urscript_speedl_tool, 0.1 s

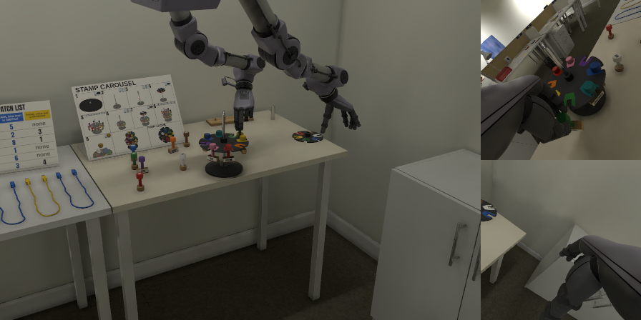R 348 617 1681, 0 100 0, 87 0 50, 96, tips 15 -12 123, 26 105 124, 5 106 125, -16 106 122, -40 102 103. L 1 667 1826, 0 100 0, 5 0 100, 18, tips 14 -30 125, 22 -62 126, 5 -63 125, -12 -42 58, -27 -39 53. Base. Camera 1608, 0 41 91, 100 -1 0

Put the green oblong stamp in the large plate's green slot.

speedl(in_tool([0.000, 0.000, 0.000, 0.00, 0.00, 0.00]), a=5) # right
rq_move(0) # right
set_thumb([0.000, 0.000, 0.000]) # right
set_index([0.000, 0.000, 0.000]) # right
set_middle([0.000, 0.000, 0.000]) # right
set_ring([0.000, 0.000, 0.000]) # right
set_little([0.000, 0.000, 0.000]) # right
speedl(in_tool([0.038, -0.062, 0.011, 0.03, 0.12, -0.26]), a=5) # left
rq_move(250) # left
set_thumb([0.000, 0.000, 0.000]) # left
set_index([0.000, 0.000, 0.000]) # left
set_middle([0.000, 0.000, 0.000]) # left
set_ring([0.000, 0.000, 0.000]) # left
set_little([0.000, 0.000, 0.000]) # left
set_base([0.000, 0.000, 0.00])
